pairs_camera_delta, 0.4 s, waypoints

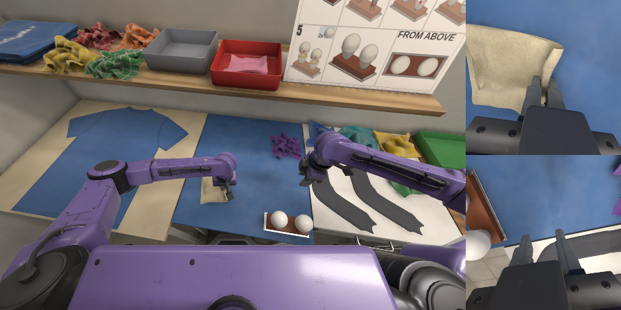R 275 91 604, 0 54 84, 20 -83 53, 36. L -38 147 715, -4 54 84, 100 -5 8, 12. Base. Head 0 57. Camera 695, 0 -54 -84

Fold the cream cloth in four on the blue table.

R: position x=+0 y=+0 z=+0 | L: position x=+1 y=-1 z=-1 grip=+15 | base forward=+0 left=+0 turn_left=+0.0 | head pan=+0.1 tilt=+0.0
